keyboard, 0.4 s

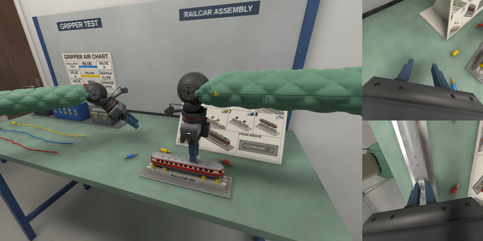R 31 309 435, 0 100 0, 33 0 94, 13. L -219 317 706, 64 75 17, 26 0 -97, 47. Base. Camera 405, -1 40 92, 100 3 0

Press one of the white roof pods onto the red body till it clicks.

R> f7 x7
